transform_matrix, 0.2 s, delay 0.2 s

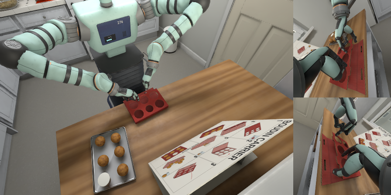R 446 -87 49, -1 18 -98, 61 78 13, 30, tips 13 13 104, 13 76 106, 5 37 63. L 438 14 80, 4 -6 -100, -63 77 -7, 0, tips 18 -37 67, 15 -40 105, 6 -36 62. Base. Camera 890 -211 629, -56 27 -78, 49 87 -5
right matrix: -0.791 0.612 -0.014 0.446 0.600 0.779 0.180 -0.087 0.121 0.134 -0.984 0.049; gripper: 0.030; thumb: 0.013 0.013 0.104; index: 0.013 0.076 0.106; middle: 0.005 0.037 0.063
left matrix: -0.776 -0.629 0.040 0.438 -0.630 0.774 -0.060 0.014 0.006 -0.071 -0.997 0.080; gripper: 0.000; thumb: 0.018 -0.037 0.067; index: 0.015 -0.040 0.105; middle: 0.006 -0.036 0.062
base: 0.000 0.000 0.000

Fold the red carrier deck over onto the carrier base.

right matrix: -0.785 0.619 -0.013 0.445 0.607 0.774 0.179 -0.087 0.122 0.133 -0.984 0.045; thumb: 0.012 0.013 0.104; index: 0.013 0.075 0.106; middle: 0.005 0.036 0.062
left matrix: -0.779 -0.626 0.038 0.452 -0.627 0.777 -0.056 0.001 0.005 -0.068 -0.998 0.072; index: 0.014 -0.041 0.105; middle: 0.005 -0.036 0.063
